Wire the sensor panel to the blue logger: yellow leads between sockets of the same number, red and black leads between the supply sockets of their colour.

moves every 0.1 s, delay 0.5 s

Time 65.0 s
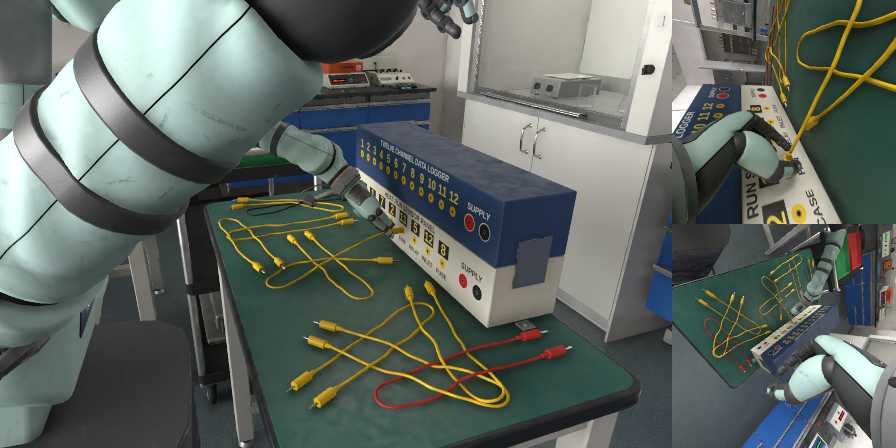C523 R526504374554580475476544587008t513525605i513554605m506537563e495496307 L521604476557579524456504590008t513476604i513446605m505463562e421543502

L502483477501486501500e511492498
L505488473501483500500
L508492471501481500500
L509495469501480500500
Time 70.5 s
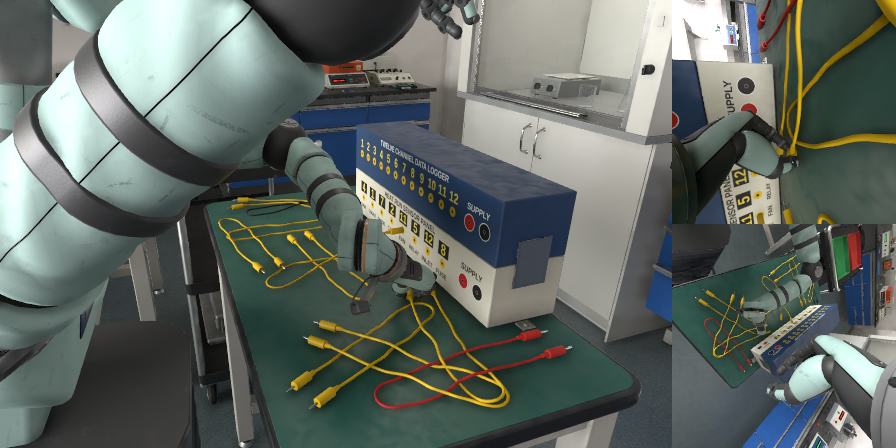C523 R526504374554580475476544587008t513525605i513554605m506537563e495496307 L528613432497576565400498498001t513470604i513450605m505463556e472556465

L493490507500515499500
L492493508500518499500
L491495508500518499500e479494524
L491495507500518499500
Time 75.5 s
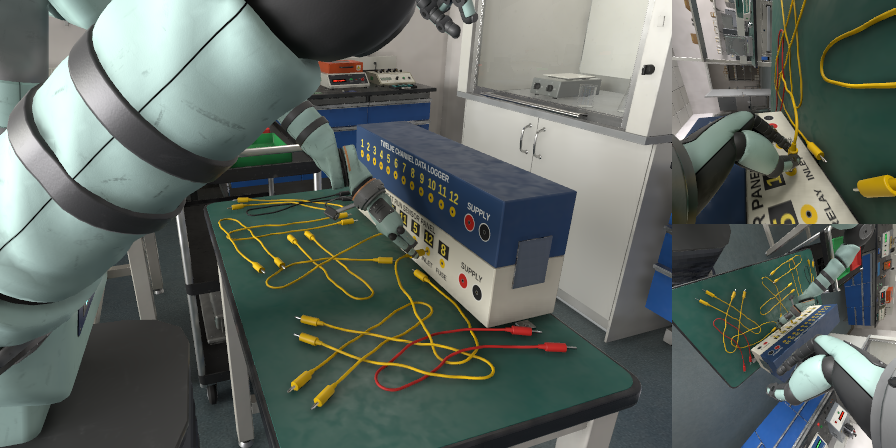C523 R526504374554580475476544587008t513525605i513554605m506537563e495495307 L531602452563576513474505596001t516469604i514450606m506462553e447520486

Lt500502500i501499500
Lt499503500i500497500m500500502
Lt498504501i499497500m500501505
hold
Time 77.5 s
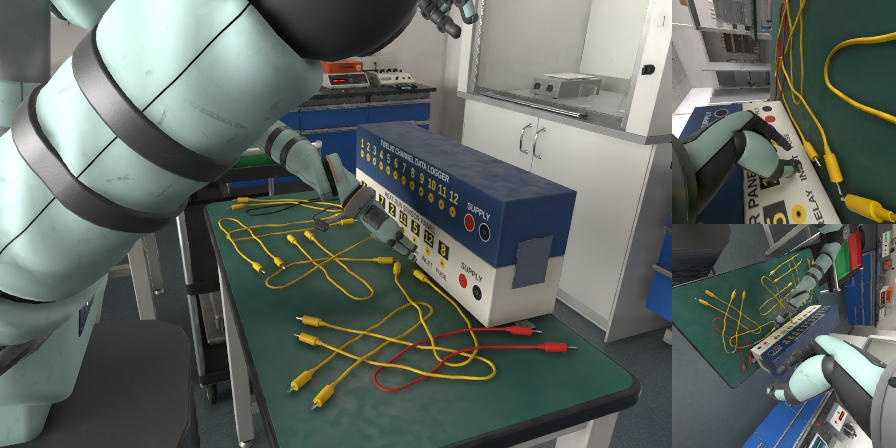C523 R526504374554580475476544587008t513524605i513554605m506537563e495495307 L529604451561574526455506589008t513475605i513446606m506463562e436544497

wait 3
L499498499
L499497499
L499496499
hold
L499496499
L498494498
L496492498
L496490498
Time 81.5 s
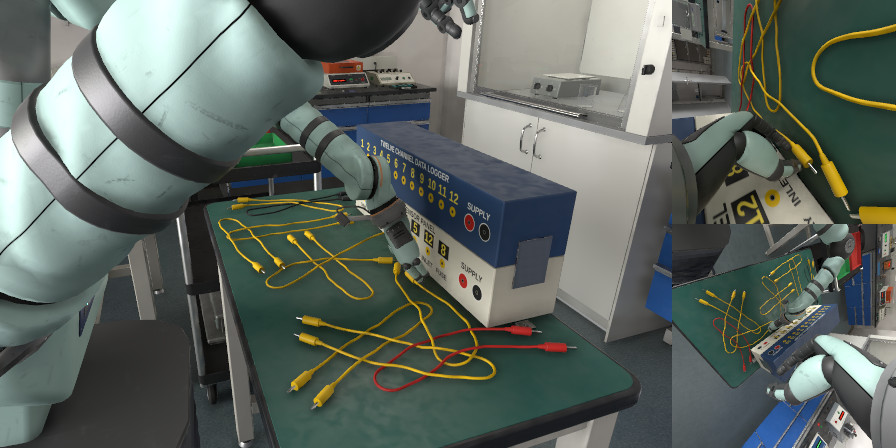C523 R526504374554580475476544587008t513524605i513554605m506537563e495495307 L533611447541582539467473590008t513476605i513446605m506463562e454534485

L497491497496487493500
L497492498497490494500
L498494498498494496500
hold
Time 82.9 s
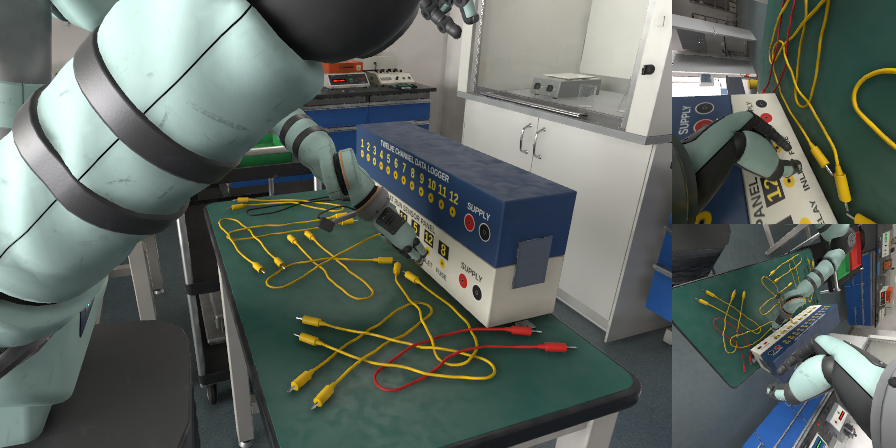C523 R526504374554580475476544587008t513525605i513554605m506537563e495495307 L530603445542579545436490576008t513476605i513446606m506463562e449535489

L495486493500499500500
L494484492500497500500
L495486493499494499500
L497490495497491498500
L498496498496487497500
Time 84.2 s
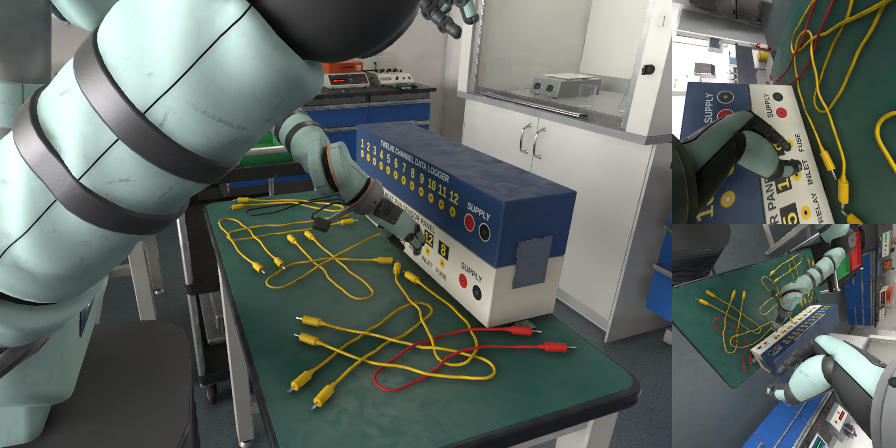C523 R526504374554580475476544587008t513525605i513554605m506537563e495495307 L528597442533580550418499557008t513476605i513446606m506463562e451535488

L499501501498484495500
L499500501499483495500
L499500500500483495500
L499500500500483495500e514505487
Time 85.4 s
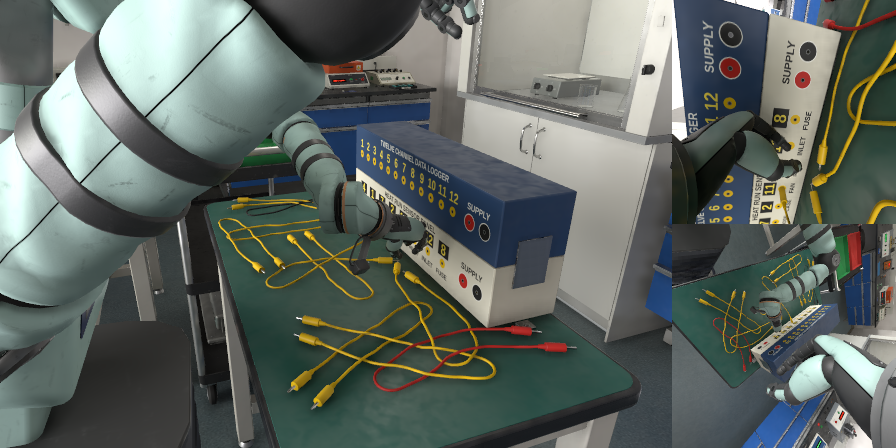C523 R526504374554580475476544587008t513525605i513554605m506537563e495496307 L528599444510580559404524483008t513476605i513446606m506463562e465544475

L504502502500493498500
L501500501
hold
hold
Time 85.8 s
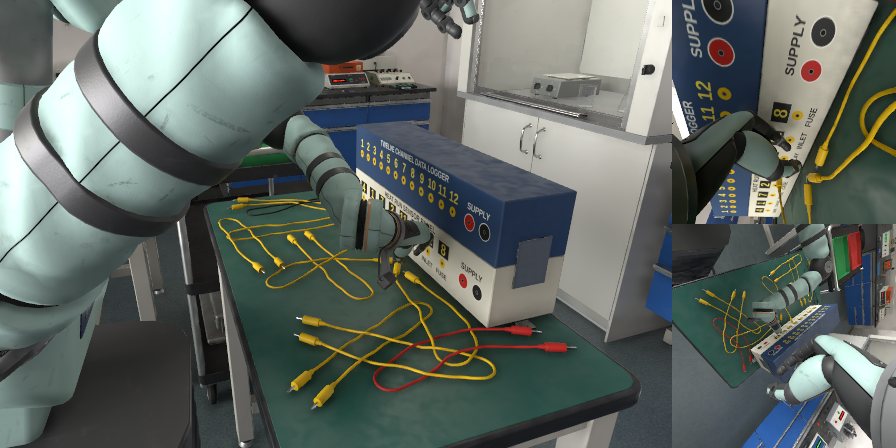C523 R526504374554580475476544587008t513525605i513554605m506537563e495496307 L530602445501579561414531461008t513476605i513446606m506463562e471547468

hold
hold
hold
L499498500
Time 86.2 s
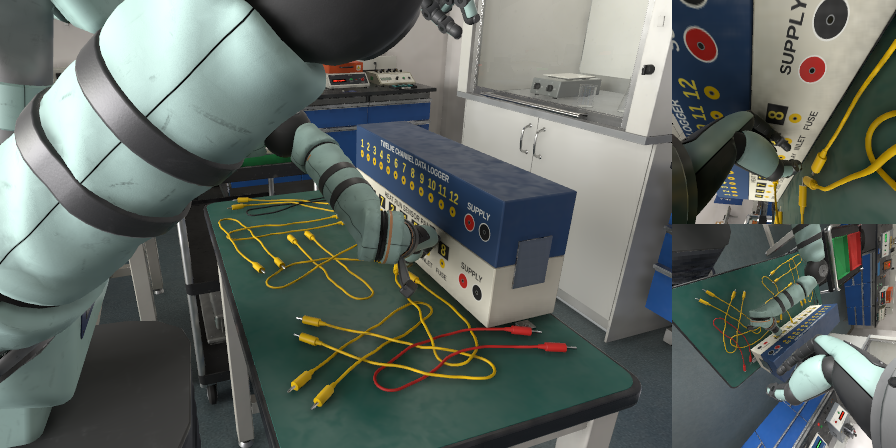C523 R526504374554580475476544587008t513524605i513554605m506537563e495496307 L532603446497579562420535452008t513476605i513446606m506463562e473549464

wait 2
L498501500
L497505499
L497509498
L496511498501500499500
L496509498
L497506499
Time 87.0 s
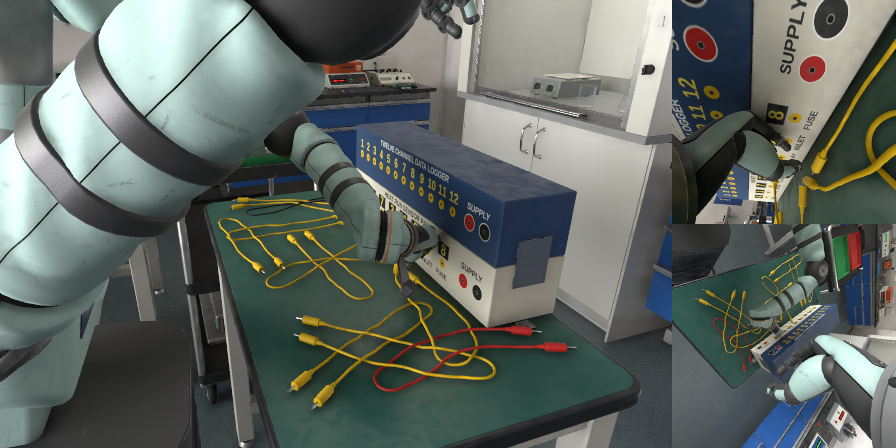C523 R526504374554580475476544587008t513525605i513554605m506537563e495496307 L532604447497579562419535452008t513476605i513446606m506463562e473549464

L498502499
hold
hold
L500500500
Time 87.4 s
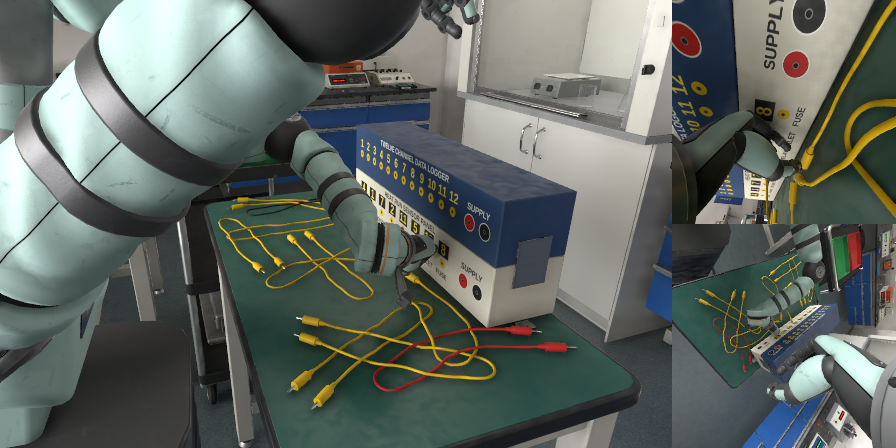C523 R526504374554580475476544587008t513525605i513554605m506537563e495496307 L531608446497578563420536452008t513476605i513446606m506463562e473552463

L500503501
L501505501
L501506501
L501504501
L500503501
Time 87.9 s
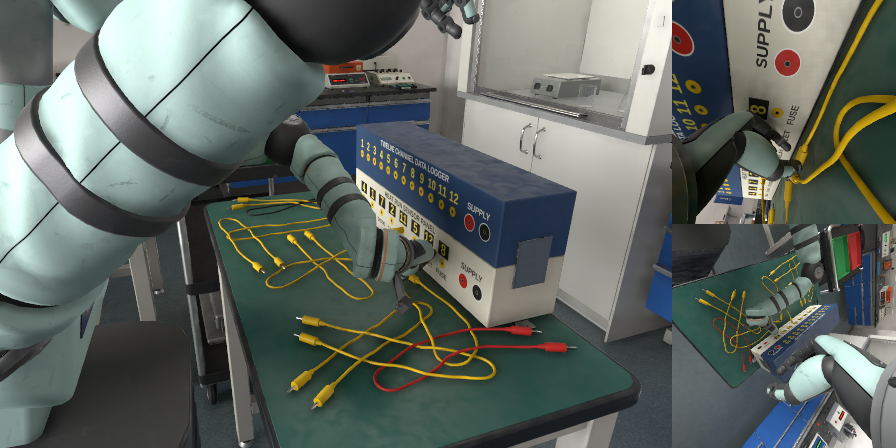C523 R526504374554580475476544587008t513525605i513554605m506537563e495496307 L531610446497578562420536452008t513476605i513446606m506463562e473553463

L499502501
hold
Lt503502501
Lt504502501
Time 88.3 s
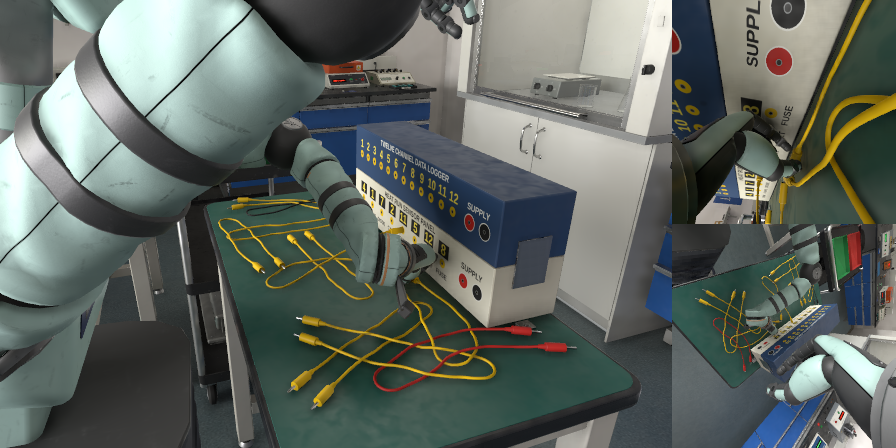C523 R526504374554580475476544587008t513525605i513554605m506537563e495496307 L532612446497578563420536452008t512475605i513446606m506463562e473555462

Lt503499501i500504500
Lt503496500i501506500
Lt503495500i501506500
Lt503495500i501506500
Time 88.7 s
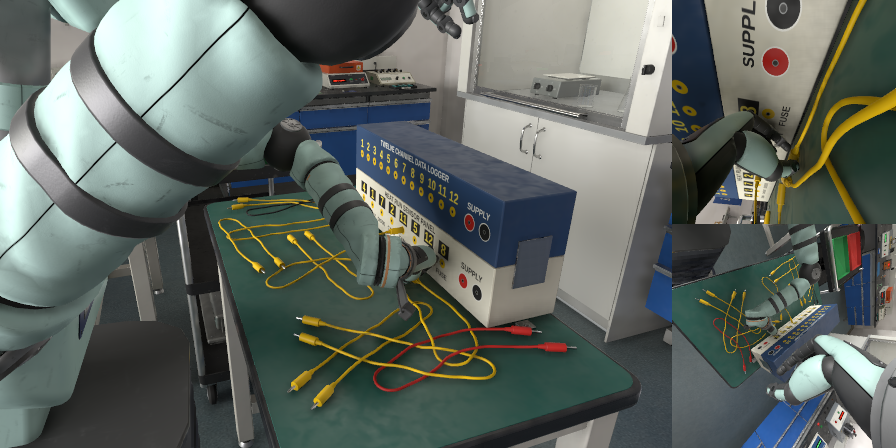C523 R526504374554580475476544587008t513525605i513554605m506537563e495496307 L532613446497578563420536452007t510474604i513446606m506463562e473555462

Lt503498499i501505498
Lt503492497i502511495m500500498
Lt504486495i503517493m500500497
Lt504485494i503516493
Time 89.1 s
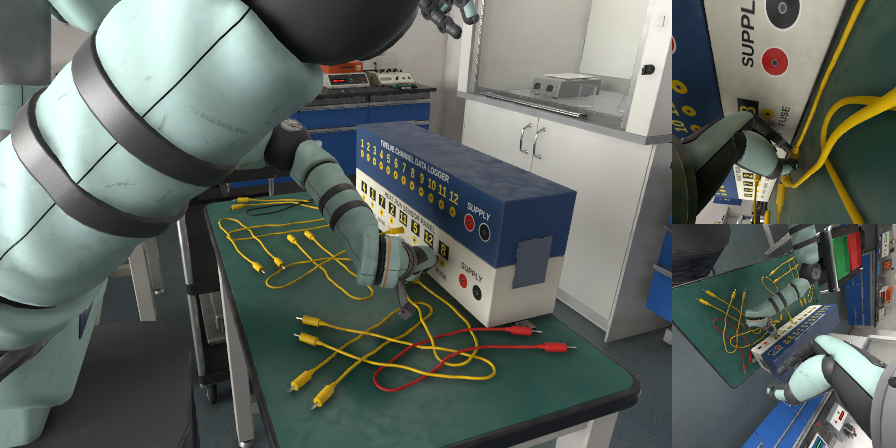C523 R526504374554580475476544587008t513525605i513554605m506537563e495496307 L532613446497578562420535452002t510471604i513450606m506463562e473555462

Lt503485495m500500497
Lt503486495
Li501516493m500500497
hold
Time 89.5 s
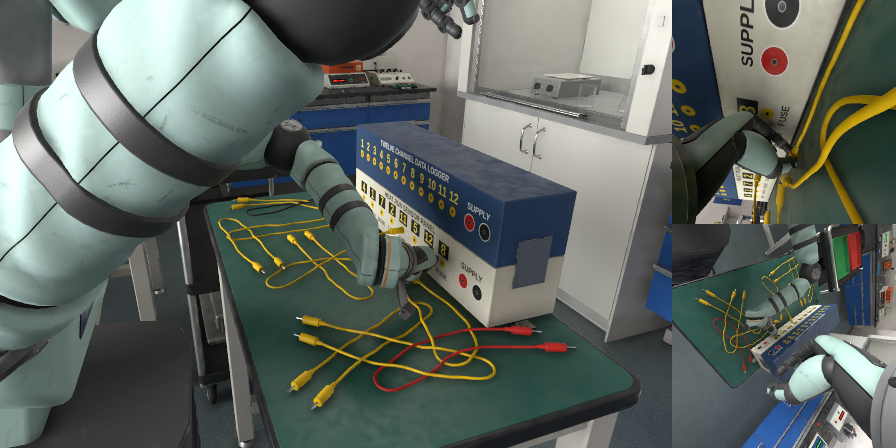C523 R526504374554580475476544587008t513525605i513554605m506537563e495496307 L532613447497578563420536452000t511470604i514451605m506463561e473555462

hold
L498496500t505488496i499517493m500500498e501496499
L498492500
L498485499t506490497i500513495m500500498
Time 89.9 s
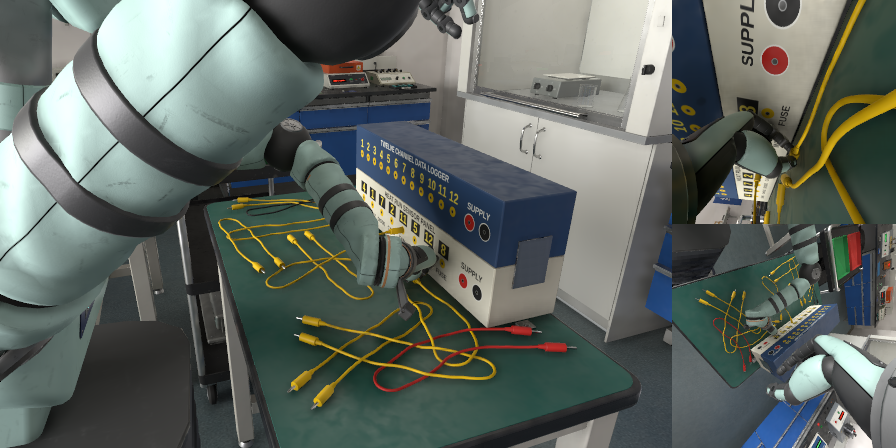C523 R526504374554580475476544587008t513525605i513554605m506537563e495496307 L532613447497578563420536452000t510468603i516451605m506463558e473555462

L497479499500502500500t502496499i500503499
L494477498499505501500t502495499i501504499
L491479496499508502500t501499502i500499502m499501508
L489483494499512502500t501499501
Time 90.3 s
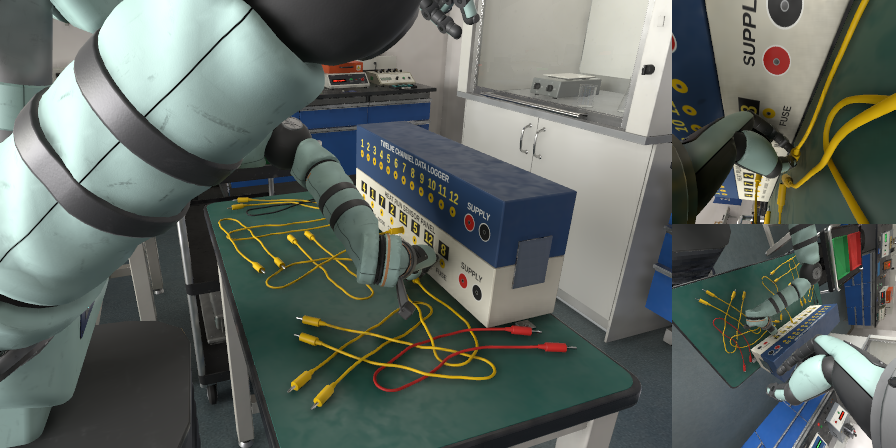C523 R526504374554580475476544587008t513525605i513554605m506537563e495496307 L532612447498578563420536452000t511466603i514455604m506463555e474554462

L488488494499515502500t501497500i500501500
L490493495499517503500t502493498i501507498m500499502
L494496496499514503500t502487495i502513495m500500498
Lt501491496i501510496
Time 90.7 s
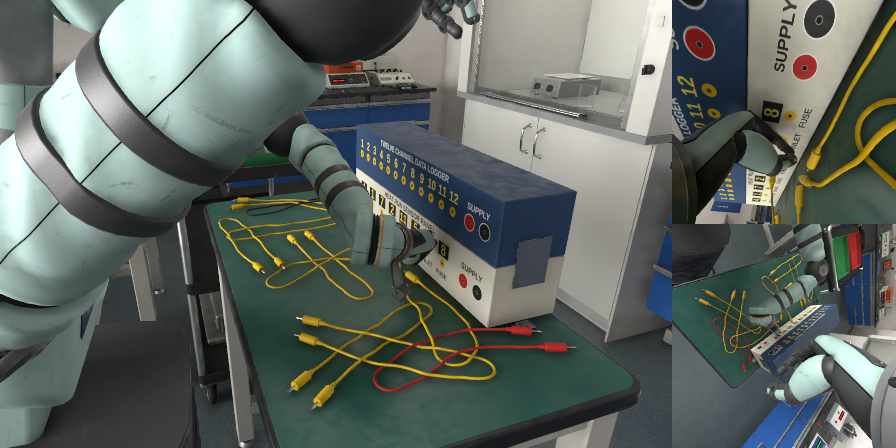C523 R526504374554580475476544587008t513525605i513554605m506537563e495496307 L531604446500579562417534456000t512466603i514457604m506463554e472549465

L499499500500501500500t501496499i500504499m500500497
Lt502497499m500500497
L499498499i501503499
Lm500499498
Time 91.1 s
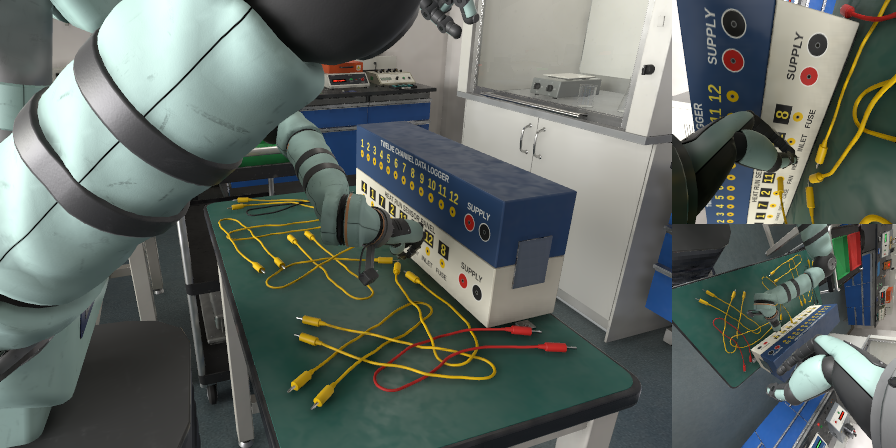C523 R526504374554580475476544587008t513525605i513554605m506537563e495496307 L527600444511580559408531476000t512465604i515457606m505464562e467545473

hold
hold
Lt501499499i500501499m500500501
Lt500505500i499494501m500501503
Lt501511500i499489500m500500505
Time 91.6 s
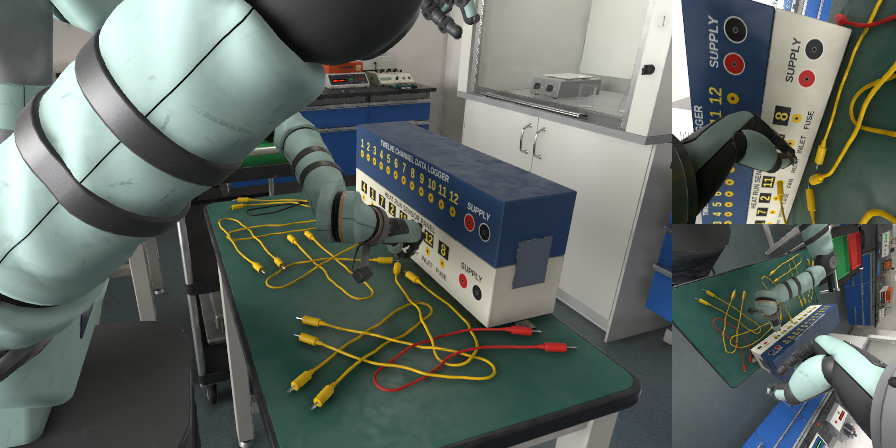C523 R526504374554580475476544587008t513525605i513554605m506537563e495496307 L527600443513580559407530479000t512465604i514457606m505464558e466545474

Lt501511500i499488500m500500505
Li499492500m500500502
Li499496500m500500501
Lt500501500
hold
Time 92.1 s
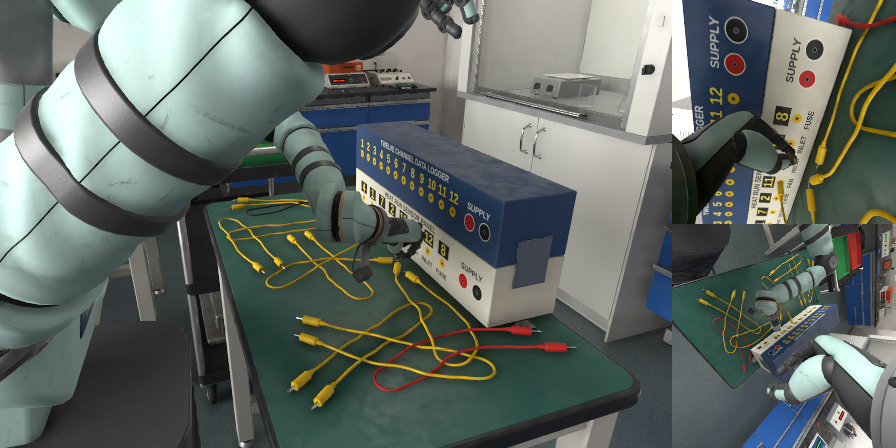C523 R526504374554580475476544587008t513525605i513554605m506537563e495496307 L527600443513580559407530479000t512466604i514455605m505463558e466545474

hold
hold
hold
hold
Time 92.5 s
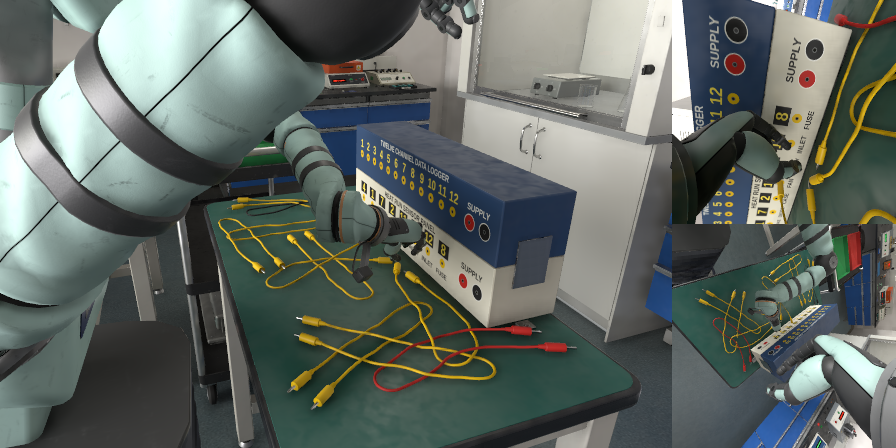C523 R526504374554580475476544587008t513525605i513554605m506537563e495496307 L527600443513580559407530479010t513477604i513444606m505463562e466545474

L499499500500501501500
L499500500501502503500
L501502501502503505500
L504505503503504508500
L507508505504505509500
L509509505504506509500
L508508504504505508500
L506505503503503505500t500499500
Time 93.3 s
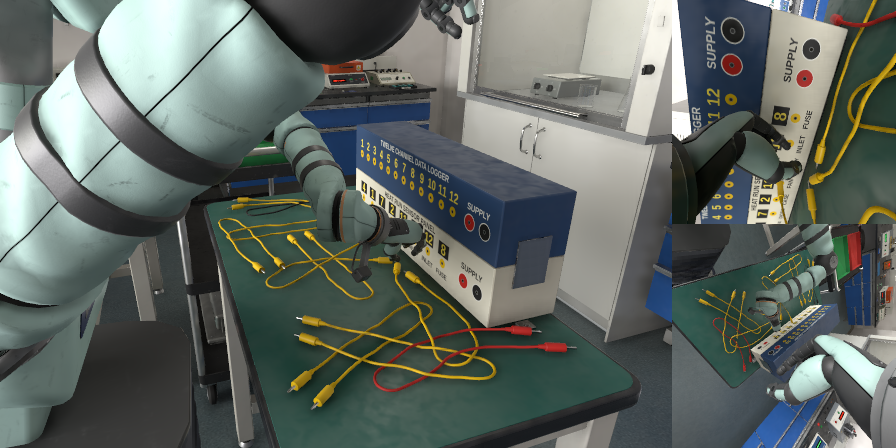C523 R526504374554580475476544587008t513525605i513554605m506537563e495496307 L527600444511580560406527481011t513477604i513444606m505463562e466545474

L503502502501502503500
hold
hold
L498502499
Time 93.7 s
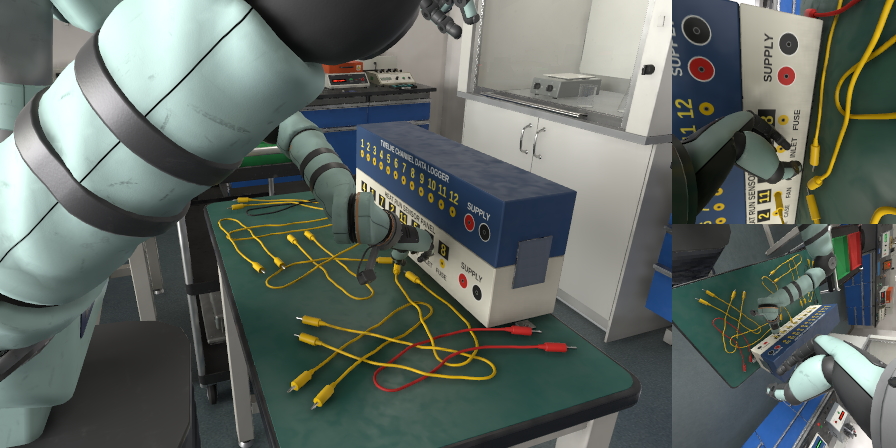C523 R526504374554580475476544587008t513525605i513554605m506537563e495496307 L531604446505577564402515490011t513477604i513444606m505463562e467545474

L497506499
L498508500500500499500
L498507500
L498504499
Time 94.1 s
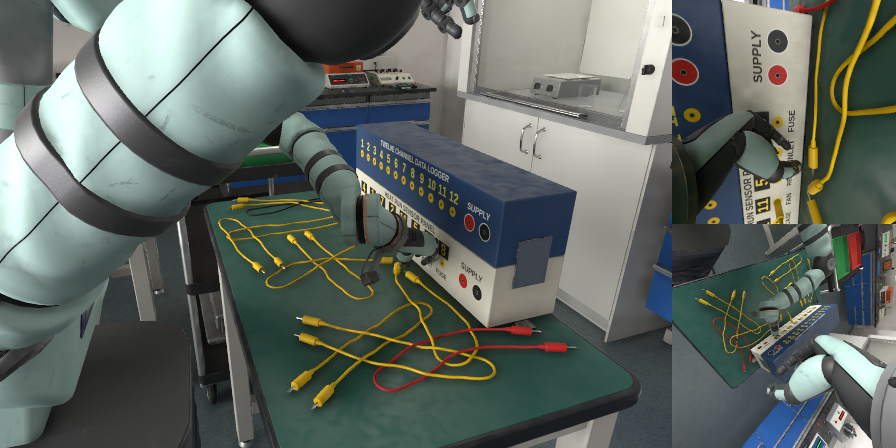C523 R526504374554580475476544587008t513525605i513554605m506537563e495496307 L532606447504576565401511493010t513476604i513444606m505463562e467546473

hold
hold
hold
L499500501
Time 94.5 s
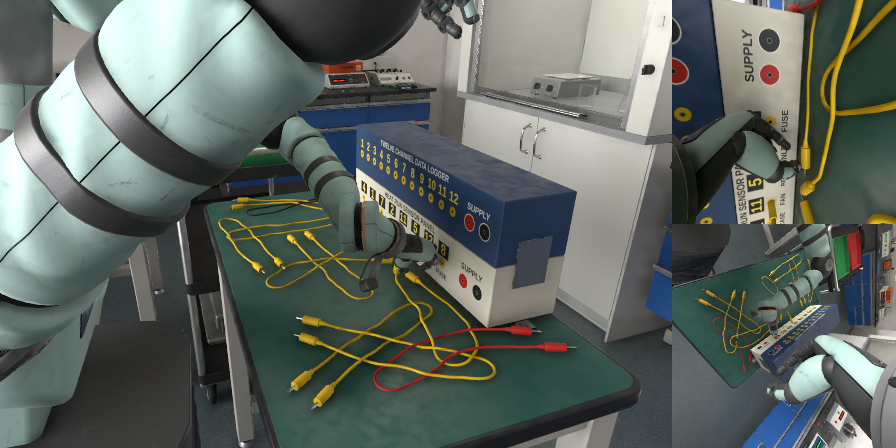C523 R526504374554580475476544587008t513524605i513554605m506537563e495496307 L532609447504576565401512493010t513476604i513444606m505463562e467548473

L499503502
L499505502
L499506501
L500505500
L500503500
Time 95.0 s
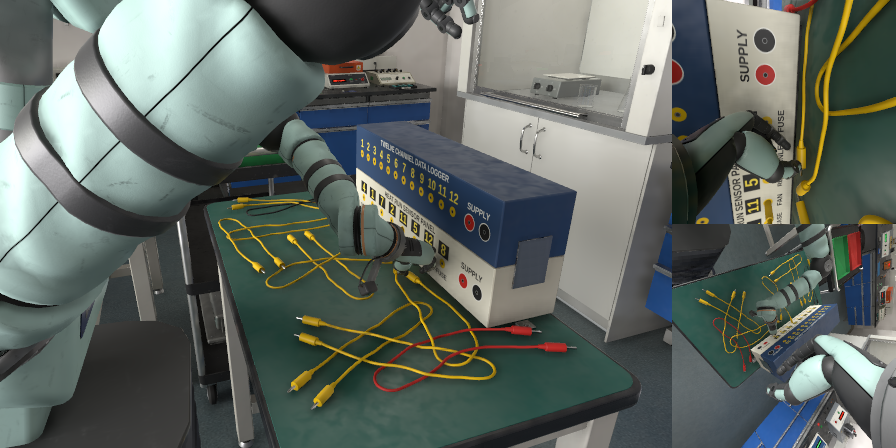C523 R526504374554580475476544587008t513525605i513554605m506537563e495496307 L532610447504576565401512493010t513476604i513444606m505463562e467549473

hold
Lt501500501
hold
Lt502501501
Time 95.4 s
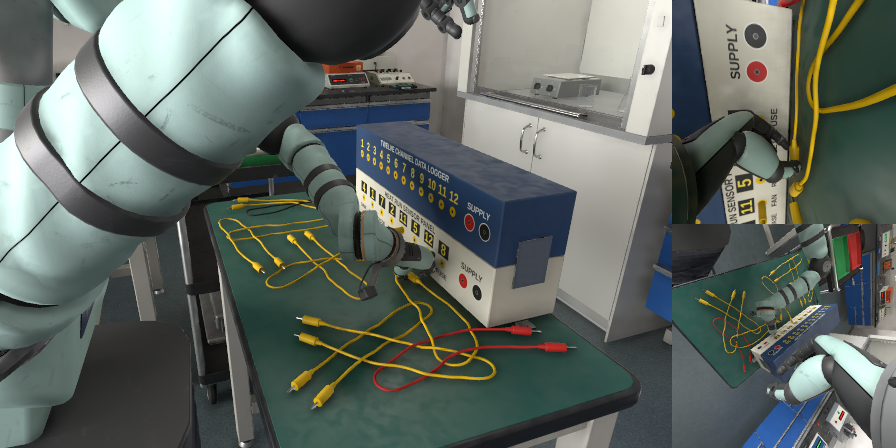C523 R526504374554580475476544587008t513525605i513554605m506537563e495496307 L532613447504576565401512493010t513476604i513444606m505463562e467550473

Lt502498500i500502500
Lt501495500i500505500
hold
Lt501495500i500505500
Lt502497499i500503499
Lt503491497i502509497m500500498
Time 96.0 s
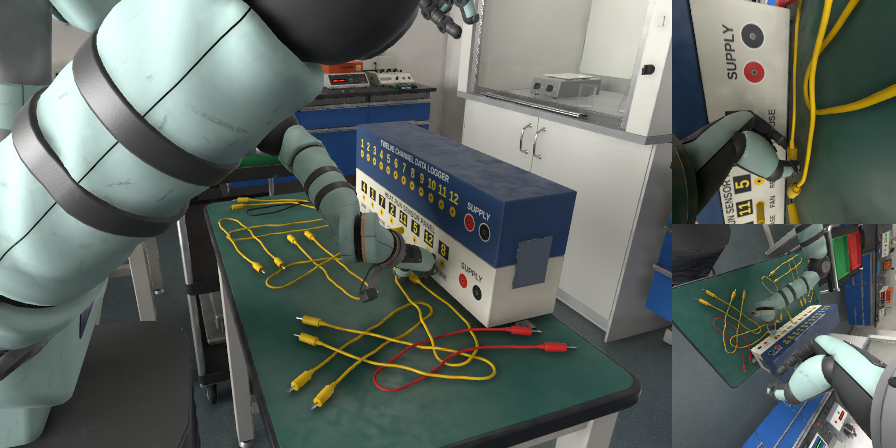C523 R526504374554580475476544587008t513525605i513554605m506537563e495496307 L532613447504576565401512493009t511475605i513444606m505463562e467551473

Lt503485495i502515494m500500497
Lt503484494i502516494
Li503515494m500500497
Lt503489497i502510497
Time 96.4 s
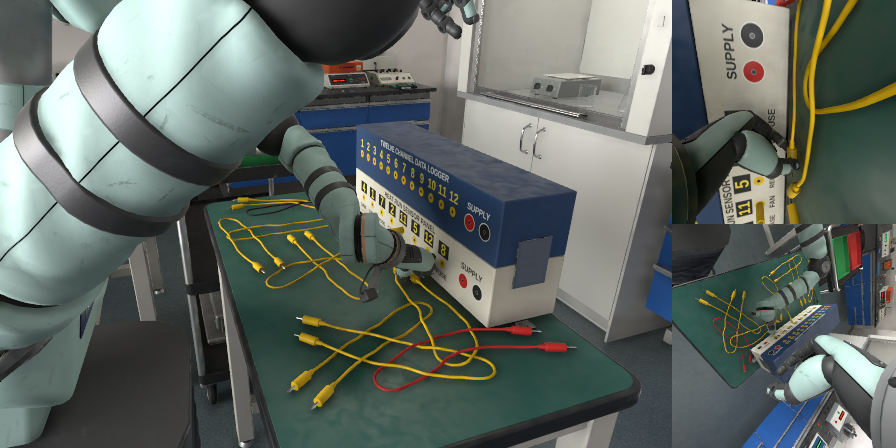C523 R526504374554580475476544587008t513525605i513554605m506537563e495496307 L532614447504576565401512493004t511472605i513448606m505463562e467551473

Lt502494498i501506498m500500497
Lt502493498i500507498
Lt503491497i501509497m500500497
L499498500t503493498i501507498
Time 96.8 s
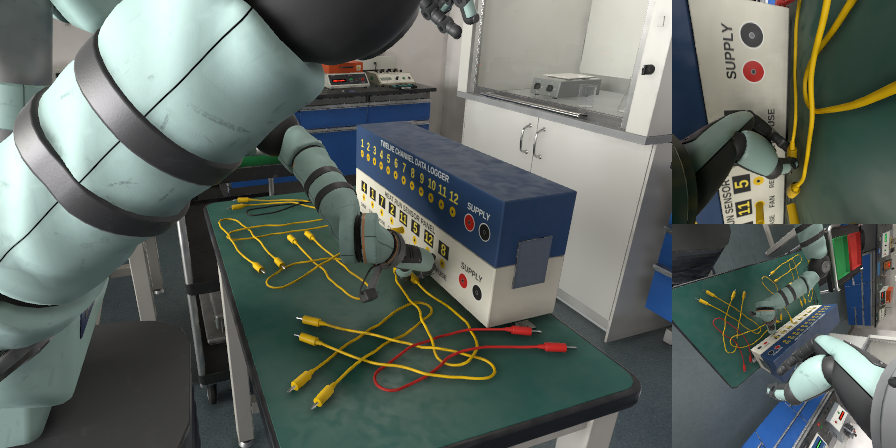C523 R526504374554580475476544587008t513524605i513554605m506537563e495496307 L532614448504576565401512493001t511471604i513450605m505463560e467551473

L499495500m500500498
L499491500t502493498m500500498
L497484499500501500500
L495479498500503500500e497486504
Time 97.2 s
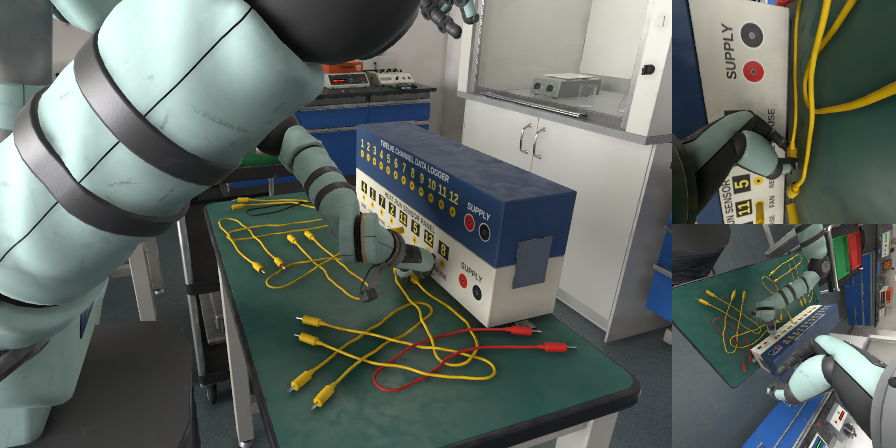C523 R526504374554580475476544587008t513524605i513554605m506537563e495496307 L532614447504576565401512493002t511471604i513450605m505463557e467551473

L492479495500507500500e494484507
L489481493500511501500
L486484492500515501500
L485487491500517501500
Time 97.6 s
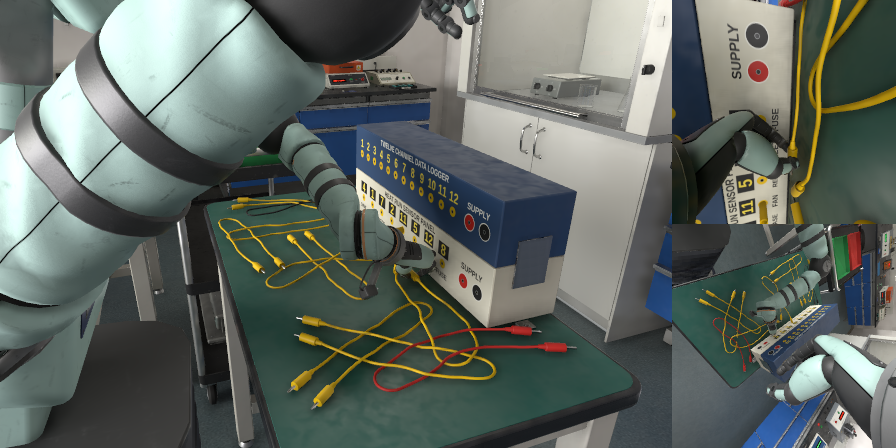C523 R526504374554580475476544587008t513525605i513554605m506537563e495496307 L532611447504576565401512493002t512471604i513450605m505463554e467550473

L487489491500518501500t501492498
L489491492500518501500t501491497i501509497
L490492493500518501500t501492498i501508498
L492493494500518501500t501493498i501507498
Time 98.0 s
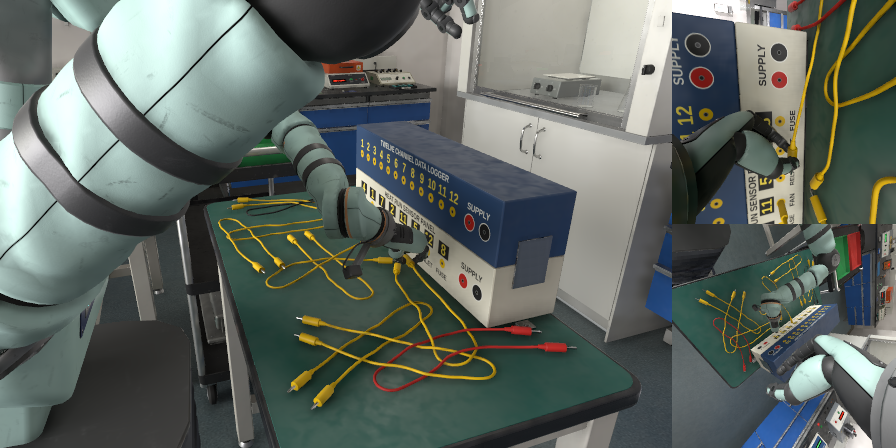C523 R526504374554580475476544587008t513525605i513554605m506537563e495495307 L529603445513576564401511506002t512471604i513450605m505463553e464544477

L494495495500518501500e485492510
L496496495500518500500
L497495495500518500500t501492498
L496495496501518501500
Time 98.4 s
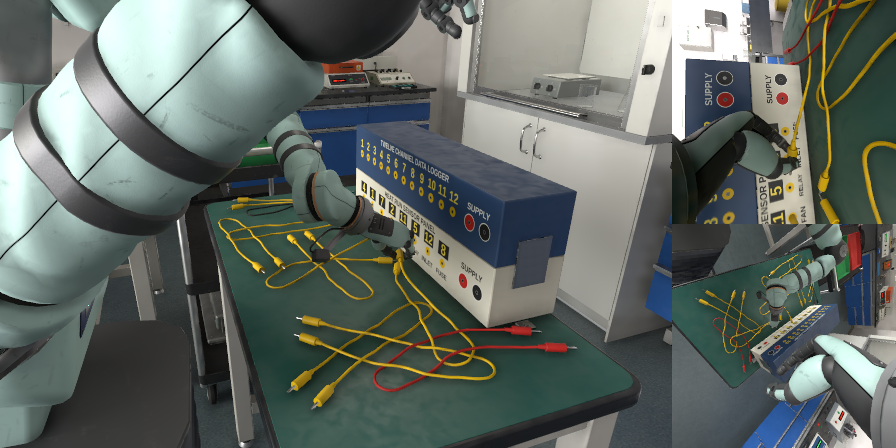C523 R526504374554580475476544587008t513524605i513554605m506537563e495495307 L524599442529576558406510533002t512471604i513450605m505463553e457540484

L496495496501519501500t501493498
L496496495500519501500
L498496495500518501500t501491497i501508497
L500497496500518501500t501493498i501507498
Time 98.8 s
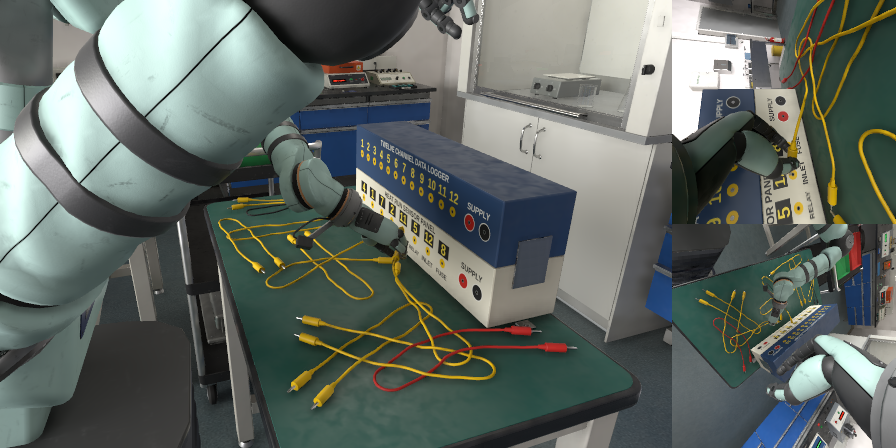C523 R526504374554580475476544587008t513525605i513554605m506537563e495496307 L522598439543576549419509558002t512471604i513450605m505463553e450537489

L502500498500517501500
L505502499500516500500
L509504501500513500500
L511507502500509500500
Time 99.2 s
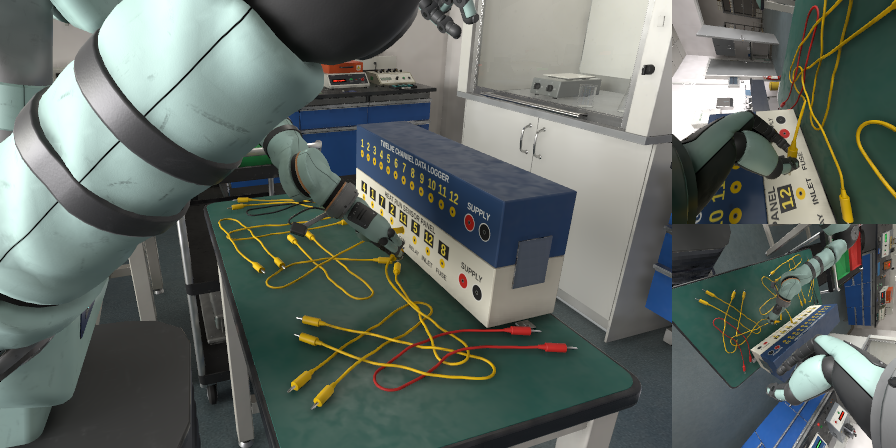C523 R526504374554580475476544587008t513524605i513554605m506537563e495496307 L521596437554576536439507579002t511471604i513450605m505463553e443534493

L512509503
L512510504500501500500
L509508502
L506505501
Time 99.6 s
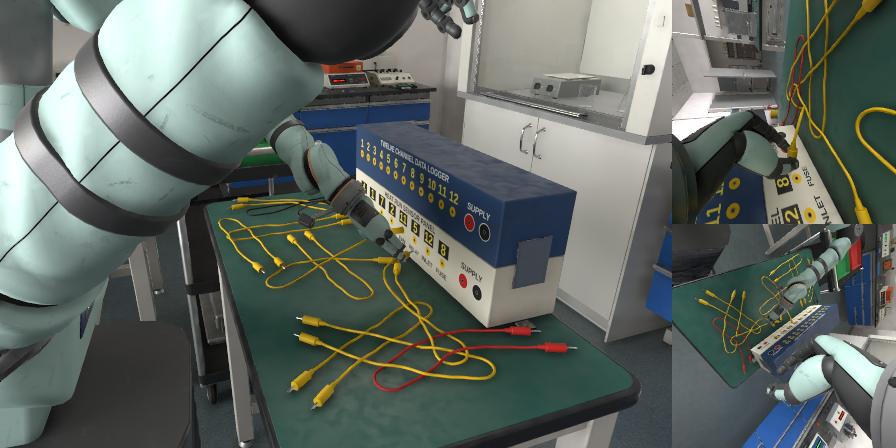C523 R526504374554580475476544587008t513525605i513554605m506537563e495496307 L523597436561576521460506592002t511471604i513450605m505463553e441531493

hold
L500499500
hold
hold
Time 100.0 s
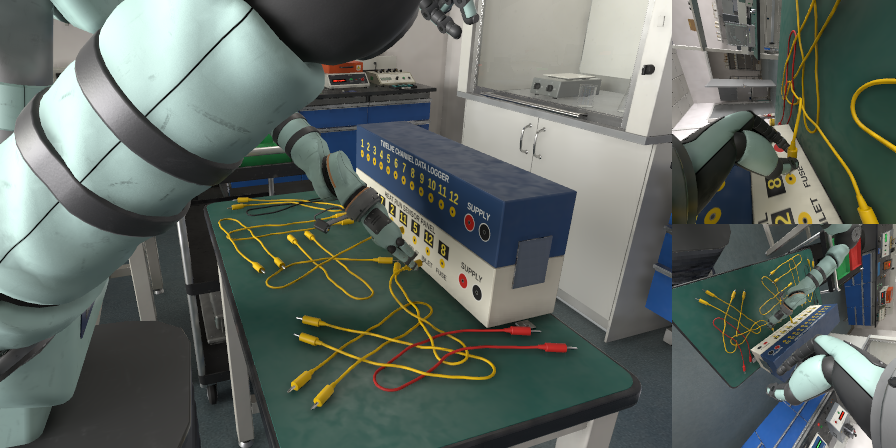C523 R526504374554580475476544587008t513525605i513554605m506537563e495496307 L529602438562576518466506594002t511471604i513450605m505463553e445532491

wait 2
L500498500500504500500
L502498501500507500500
L505498501500510501500
L506498502500512501500
L506498503500511501500
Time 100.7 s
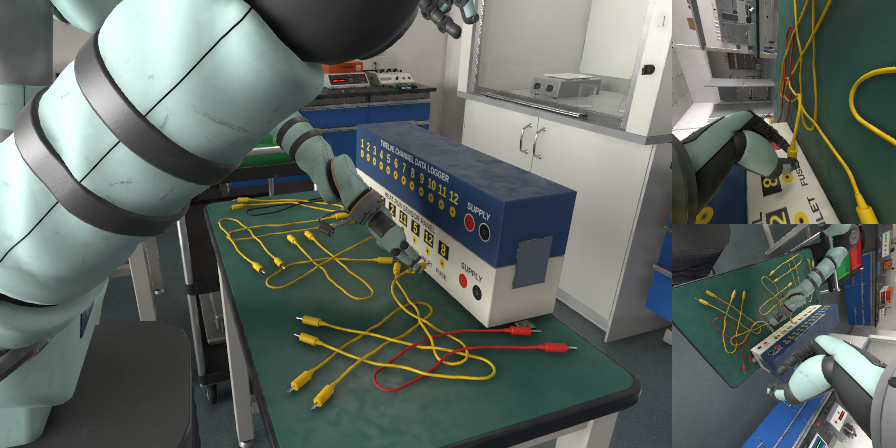C523 R526504374554580475476544587008t513525605i513554605m506537563e495496307 L530603438562576518466506594002t511471604i513450605m505463553e446533491

L506498503500508501500
L505498502500504500500
L504498501
L503498501
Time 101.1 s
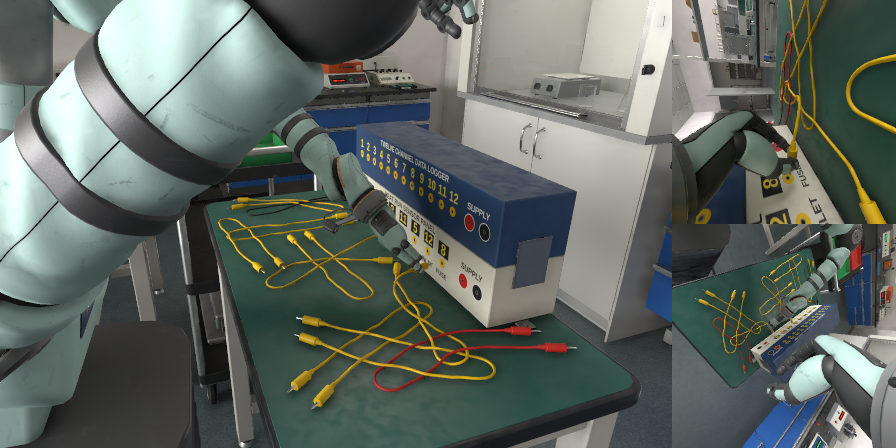C523 R526504374554580475476544587008t513525605i513554605m506537563e495496307 L532603438563577512475506597002t511471604i513450605m505463553e449528488

L502498501
hold
hold
L501499500t502489496i502510496
